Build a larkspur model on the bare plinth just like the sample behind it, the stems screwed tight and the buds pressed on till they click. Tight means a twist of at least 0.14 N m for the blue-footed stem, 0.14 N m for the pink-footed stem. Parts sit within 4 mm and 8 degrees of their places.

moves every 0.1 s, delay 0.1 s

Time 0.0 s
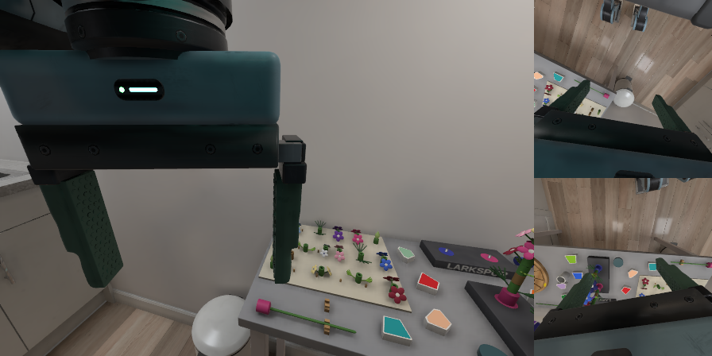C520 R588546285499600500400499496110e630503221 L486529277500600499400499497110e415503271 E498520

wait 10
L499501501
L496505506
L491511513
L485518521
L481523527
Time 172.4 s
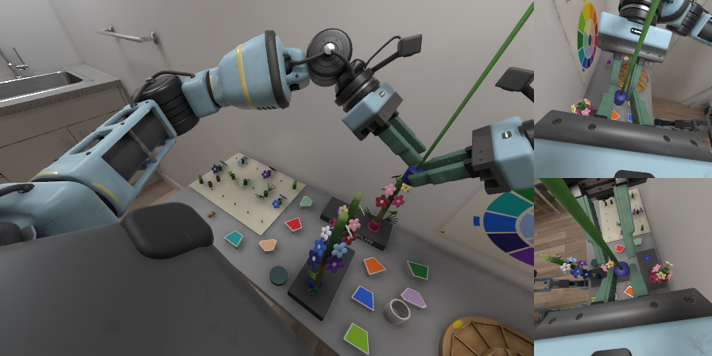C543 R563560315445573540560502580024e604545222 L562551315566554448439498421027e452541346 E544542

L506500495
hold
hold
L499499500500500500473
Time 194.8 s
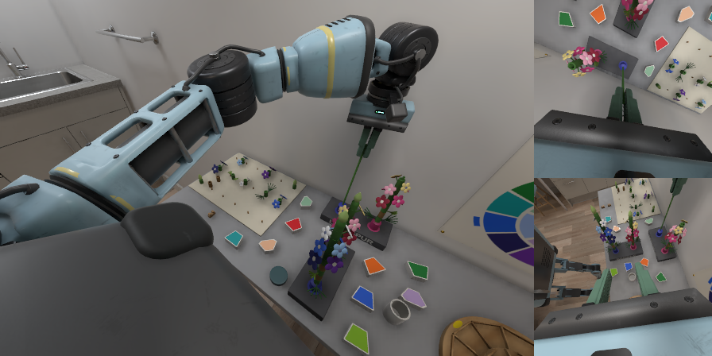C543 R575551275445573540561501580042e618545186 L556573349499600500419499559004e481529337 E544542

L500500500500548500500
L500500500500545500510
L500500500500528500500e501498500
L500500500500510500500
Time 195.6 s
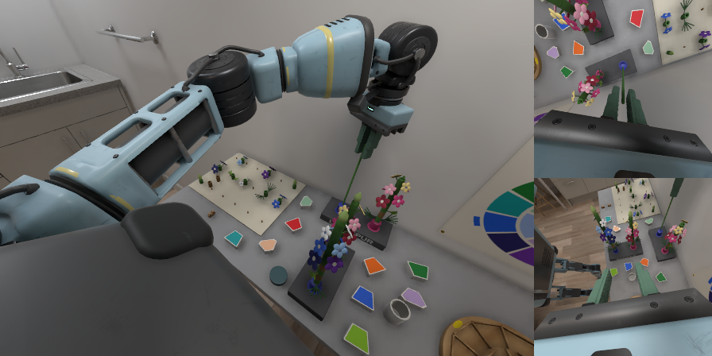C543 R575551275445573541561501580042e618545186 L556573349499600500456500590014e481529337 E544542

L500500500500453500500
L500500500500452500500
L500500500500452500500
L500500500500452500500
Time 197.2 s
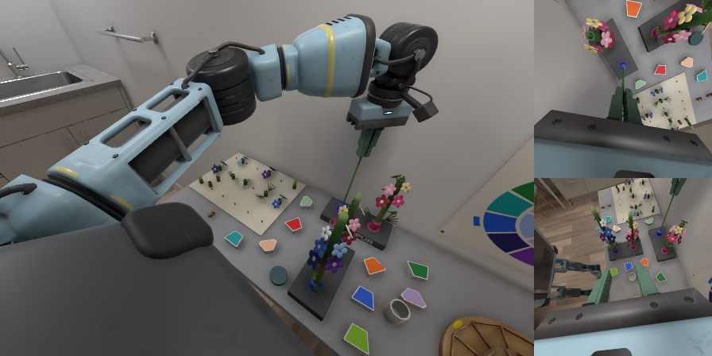C543 R575551275445573540561501580042e618545186 L556573349499600500400499492004e481528336 E544542

L500500500500546500500
L500500500500548500500
L500500500500548500500
L500500500500548500500
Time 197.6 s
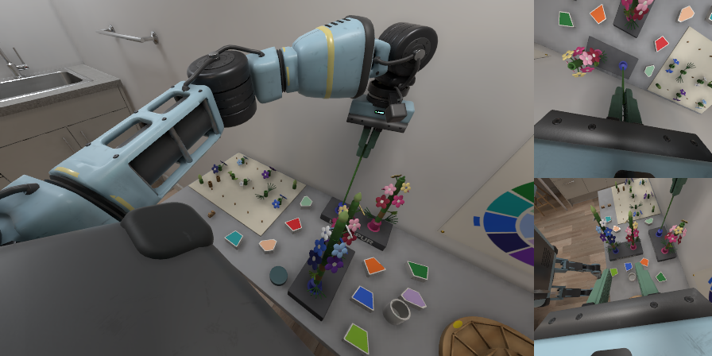C543 R575551275445573540561501580042e618545186 L556573349499600500419499559004e481530337 E544542

L500500500500548500500e501497500
L500500500500545501510
L500500500500528500500
L501500500500510500500
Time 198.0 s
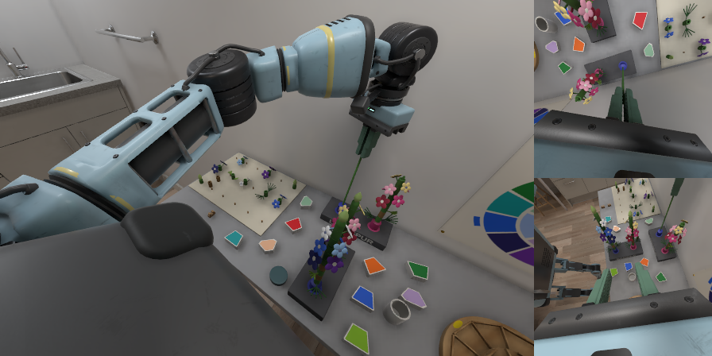C543 R575551275445573541561501580042e618545186 L556573349499600500466500594014e481529337 E544542

hold
L500500500500497500500
L500500500500480500500
L500500500500462500500
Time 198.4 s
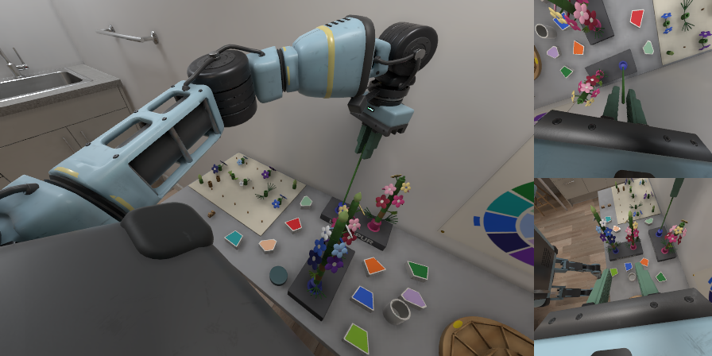C543 R575551275445573540561501580042e618545186 L556573349499600500456500590014e481529336 E544542

L500500500500453500500
L500500500500452500500
L500500500500452500500
L500500500500452500500
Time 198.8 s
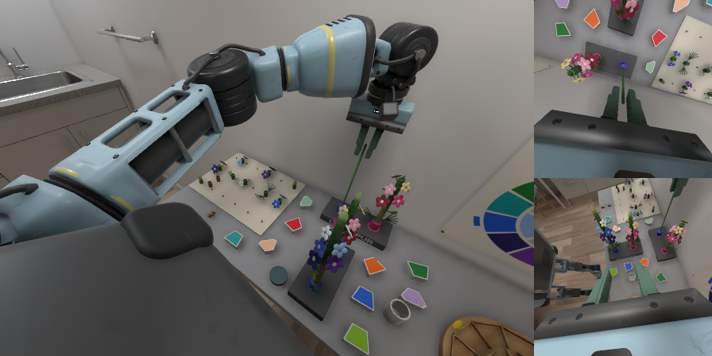C543 R575551275445573540561501580042e618545186 L556573349499600500412499548014e481529336 E544542

L500500500500452500500
L500500500500455500500
L500500500500472500500
hold
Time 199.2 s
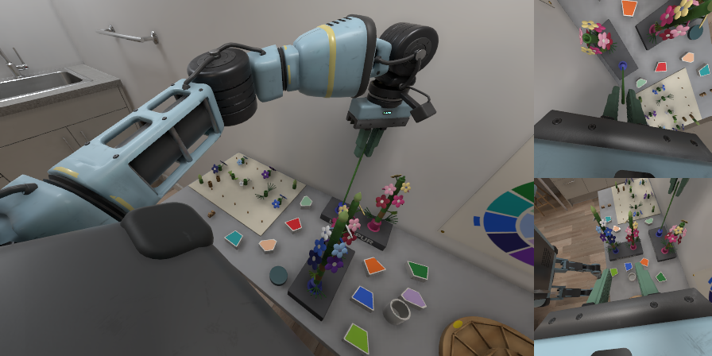C543 R575551275445573540561501580042e618545186 L556573349498600500402498481014e481528336 E544542

hold
L500500500500500499486
hold
L500500500500500500500
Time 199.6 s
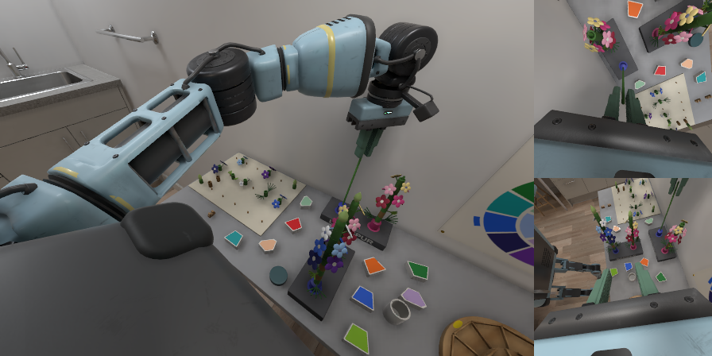C543 R575551275445573540561501580042e618545186 L556573349499600500402499480005e481528336 E544542

hold
L500500500500504500500
L500500500500520500500
L500500500500538500500
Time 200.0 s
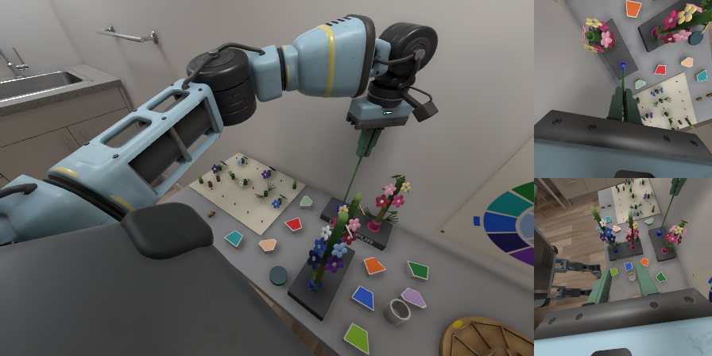C543 R575551275445573540561501580042e618545186 L556573349499600500400499492004e481529336 E544542

L500500500500546500500
L500500500500548500500e500498500
L500500500500548500500
L500500500500548500500
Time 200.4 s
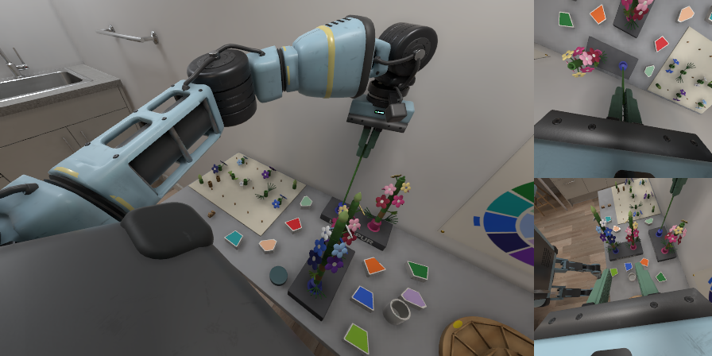C543 R575551275445573541561501580042e618545186 L556574349499600500419499559004e481529336 E544542

L500500500500548500500
L500500500500544500510
L500500500500528500500
L500500500500510500500
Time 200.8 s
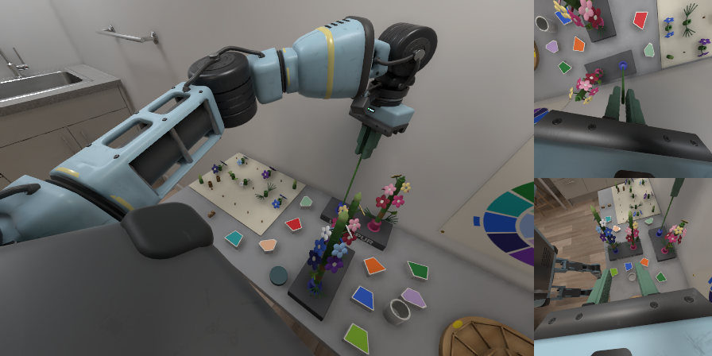C543 R575551275445573540561501580042e618545186 L556573349499600499466500594014e481530337 E544542

hold
L500500500500497500500
L500500500500480500500
L500500500500462500500
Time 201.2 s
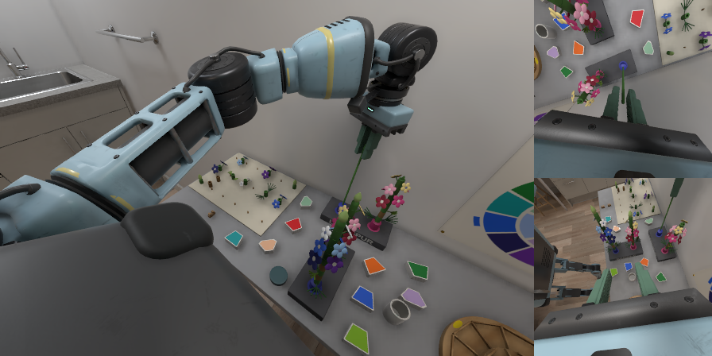C543 R575551275445573540561501580042e618545186 L556573349499600499462500593014e481530337 E544542

L500500500500453500500
L500500500500452500500
L500500500500452500500
L500500500500452500500e499496500
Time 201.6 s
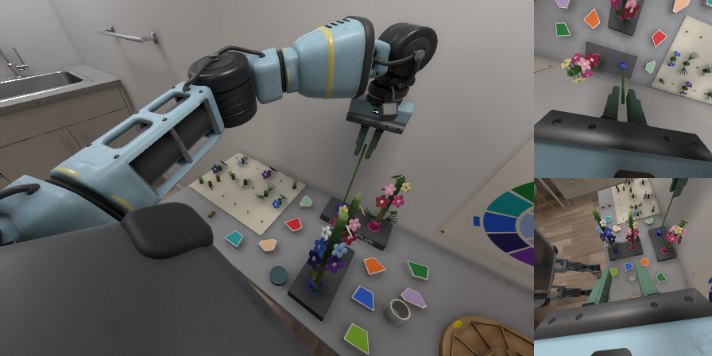C543 R575551275445573540561501580042e618545186 L556573349499600500408499539014e481529337 E544542

L500500500500452500500
L500500500500456500500
L500500500500472500500
L500500500500490500500
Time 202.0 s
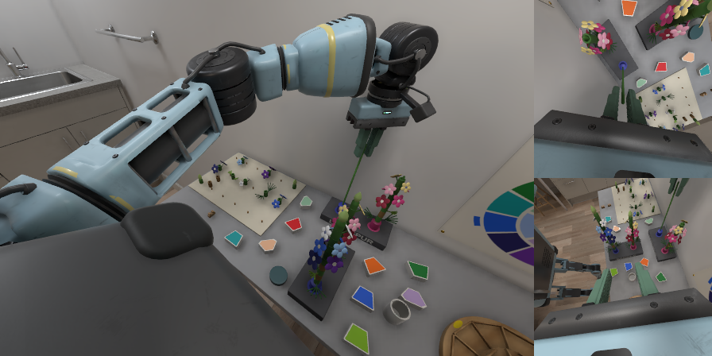C543 R575551275445573541561501580042e618545186 L556573349499600500402498481014e481528336 E544542

hold
L500500500500500500486
hold
hold
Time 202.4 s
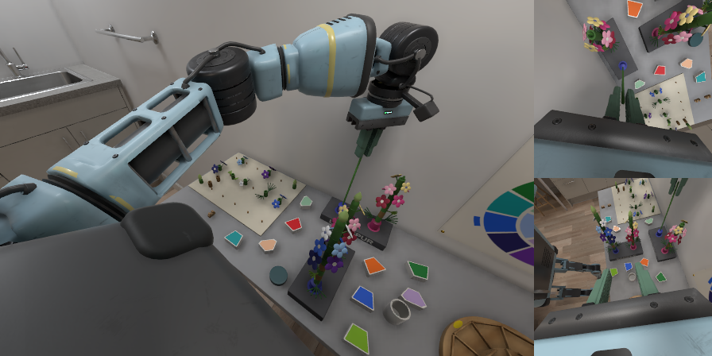C543 R575551275445573540561501580042e618545186 L556573349499600500402498479005e481528336 E544542

hold
hold
hold
L500500500500520500500
L500500500500540500500
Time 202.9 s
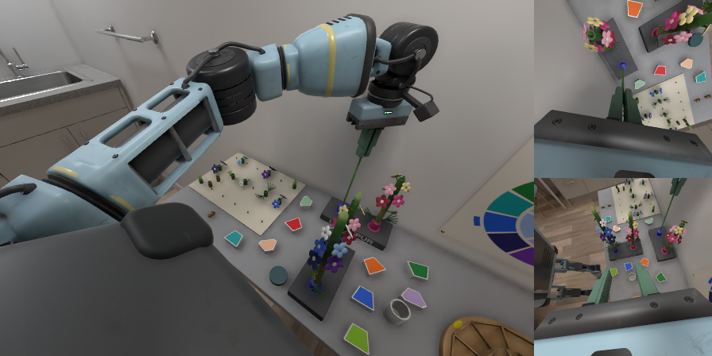C543 R575551275445573540561501580042e618545186 L556573349499600500400499491004e481528336 E544542

L500500500500548500500
L500500500500548500500
L500500500500548500500
L500500500500548500500e500498500
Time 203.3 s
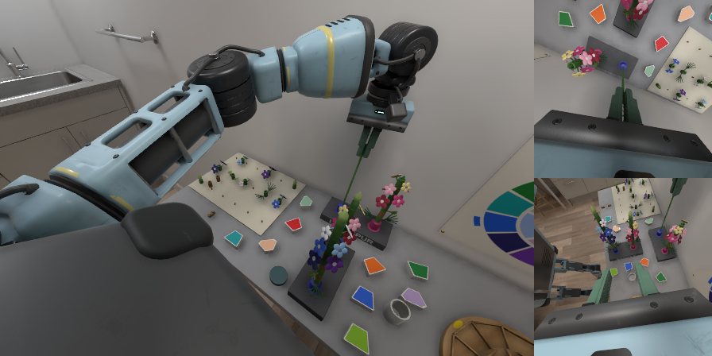C543 R575551275445573540561501580042e618545186 L556573349499600500419499559004e481529337 E544542

L500500500500548500500
L500500500500545500510
L500500500500528500500
hold
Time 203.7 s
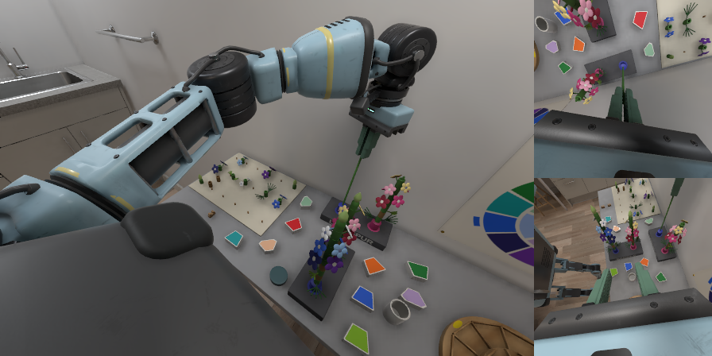C543 R575551275445573540561501580042e618546186 L556574349499600500466500594014e481530337 E544542

hold
L500500500500497501500
L500500500500480501500
L500500499500462500500
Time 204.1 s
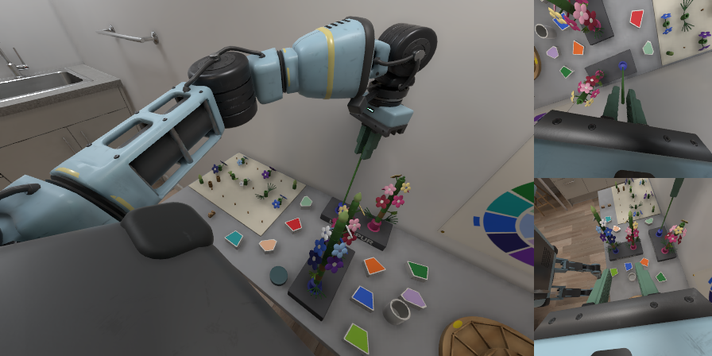C543 R575551275445573540561501580042e618546186 L556574349498600500456500590014e482530336 E544542

L500500500500454499500
L500500500500452500500
L500500500500452500500
L501500500500452500500
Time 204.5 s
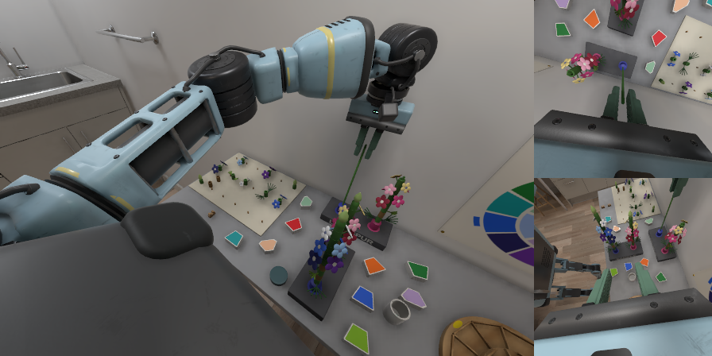C543 R575551275445573540561501580042e618546186 L556574349499600500408499540014e481529336 E544542

L500500500500452500500
L500500500500455500500e499496500
L500500500500472500500
hold
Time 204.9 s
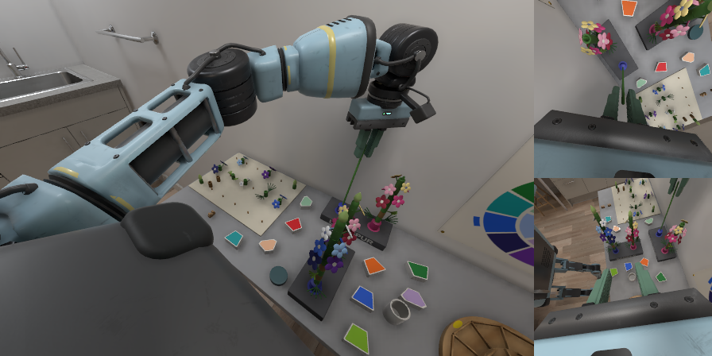C543 R575551275445573540561501580042e618546186 L556574349499600500402498481014e481528336 E544542

L500500500500499500500
L500500500500500500486
hold
hold
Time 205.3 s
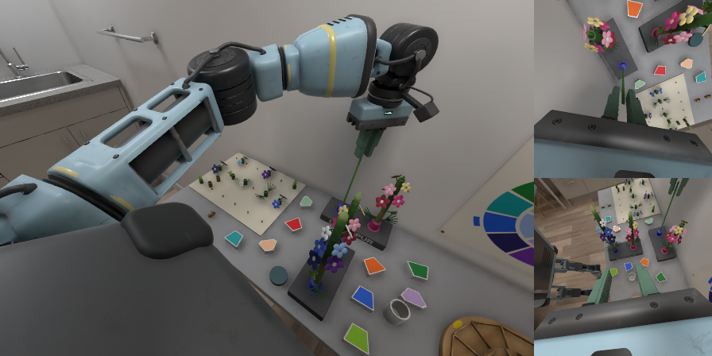C543 R575551275445573540561501580042e618545186 L556574349498600500402498480006e481528336 E544542

hold
L500500500500503500500
L500500500500520500500
L500500500500538500500
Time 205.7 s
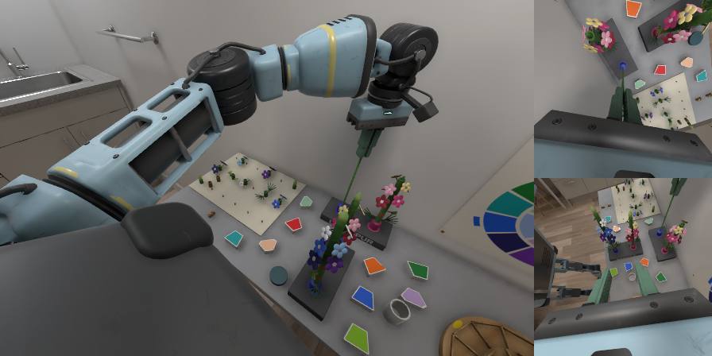C543 R575551275445573540561501580042e618545186 L556574349499600500400499492004e481528336 E544542

L500500500500547500500
L500501500500548500500
L500501500500548500500
L500501500500548500500
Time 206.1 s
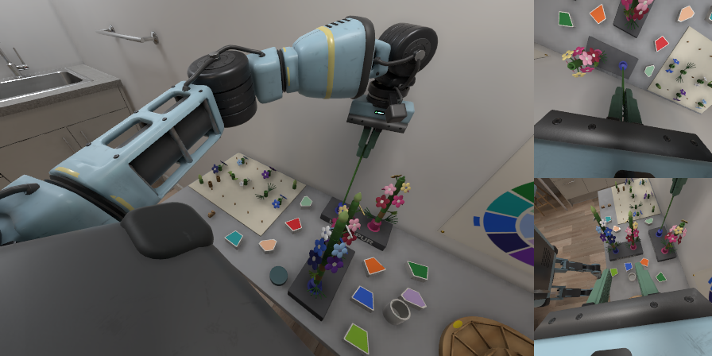C543 R575551275445573540561501580042e618545186 L556574349499600500419499559004e481530337 E544542

L500501500500548500500
L500501500500545500510
L500501500500528500500
hold
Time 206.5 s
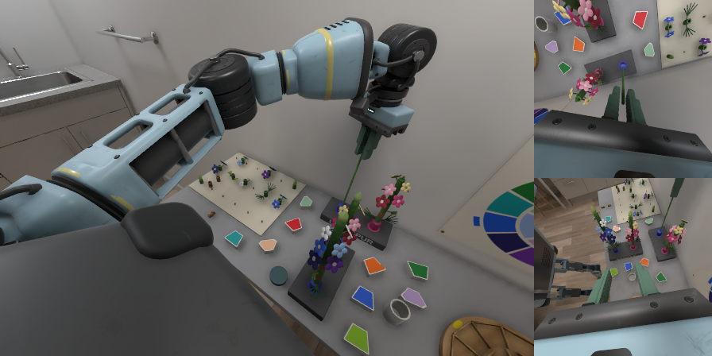C543 R575551275445573540561501580042e618545186 L556574349499600500466500594014e481531337 E544542

hold
L500499500500497500500
Re500500501 L500499500500480500500e501495499
L501500500500462500500
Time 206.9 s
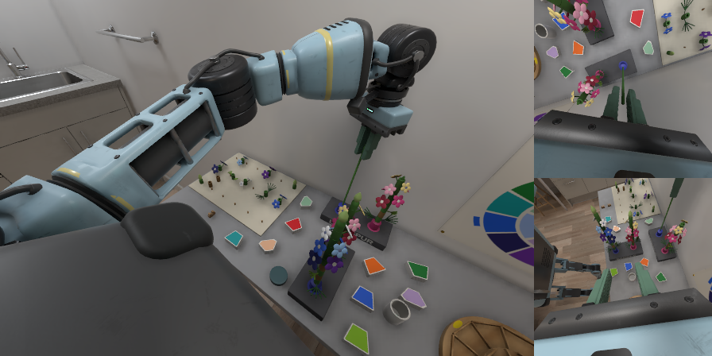C543 R575551275445573540561501580042e618545186 L556574349499600500456500590014e481530337 E544542

L500500500500454500500
L500500500500452500500
L500500500500451500500
L500500500500452500500
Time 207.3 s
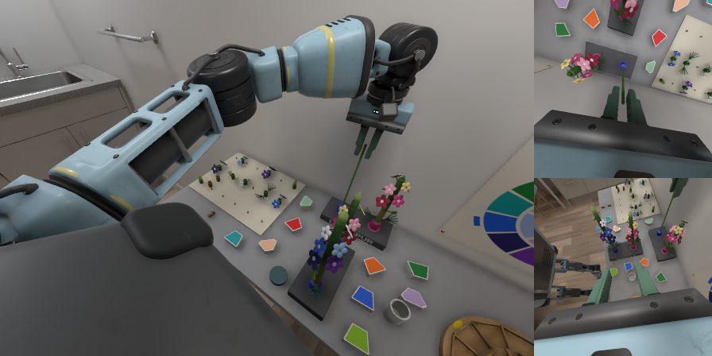C543 R575551275445573540561501580042e618545186 L556573349499600500408499540014e481529336 E544542

L500500500500452500500
L500500500500455500500
L500500500500472499500
L500500500500490499500
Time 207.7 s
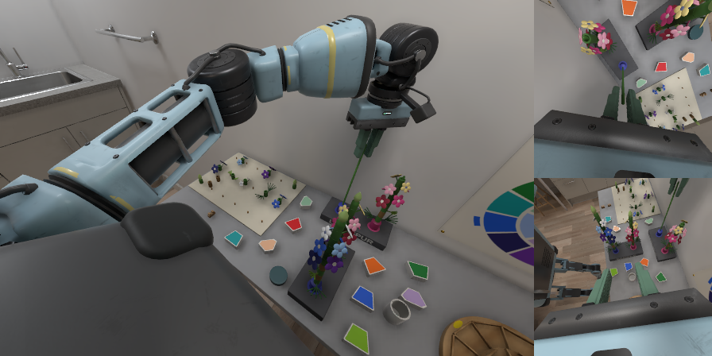C543 R575551275445573540561501580042e618545186 L556574349499600500402499481014e481529336 E544542

hold
L500500500500500500486
hold
hold
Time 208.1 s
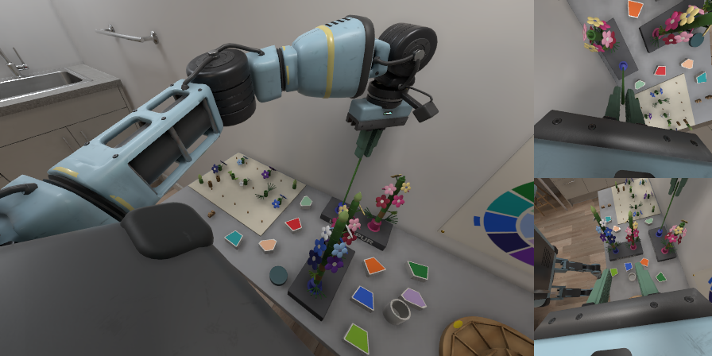C543 R575551275445573540561501580042e618545186 L556574349499600500402499479005e481529337 E544542

hold
L500500500500504500500
L500500500500520500500
L500500500500538500500e501498500
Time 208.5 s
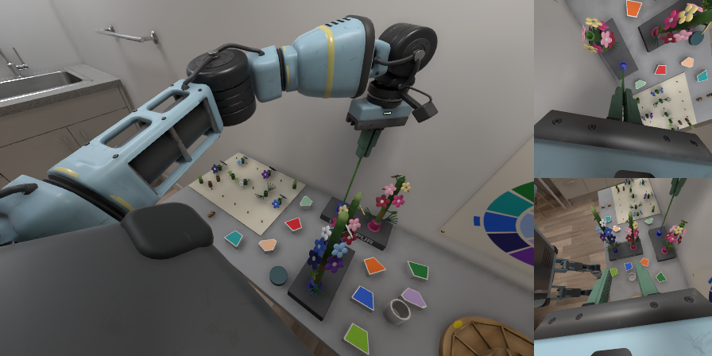C543 R575551275445573540561501580042e618545186 L556574349499600500401499485004e481529336 E544542

L500500500500546500500
L500500500500548500500
L500500500500548500500
L500500500500548500500
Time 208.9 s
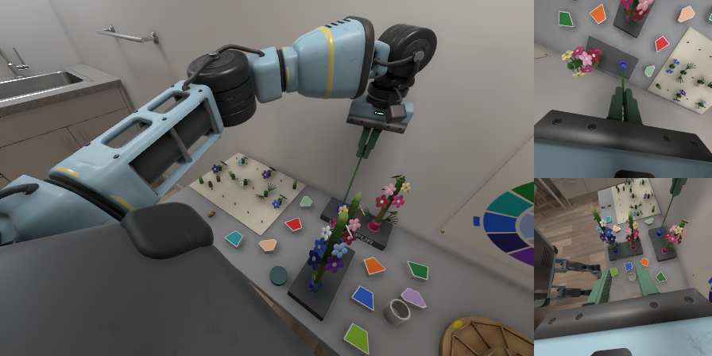C543 R575551275445573540561501580042e618545186 L556574349499600500419499558004e481529337 E544542

L500500500500548500500
L500500500500545500510
L500500500500529500500
hold
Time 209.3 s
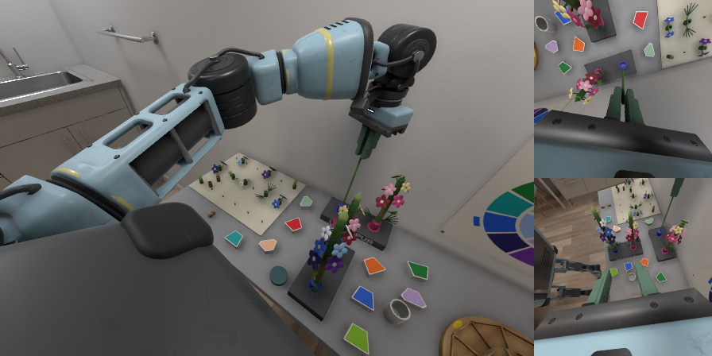C543 R575551275445573540561501580042e618545186 L556574349499600500466500594014e481530337 E544542

hold
L500500500500496500500
L500500500500480500500
L500500500500462500500
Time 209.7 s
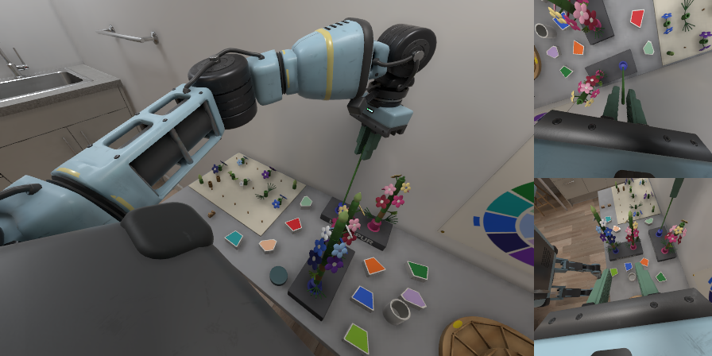C543 R575551275445573540561501580042e618545186 L556574349499600500456500590014e481530337 E544542

L500500500500454500500
Re500500501 L500500500500452500500e500495499
L500500500500452500500
L500500500500452500500
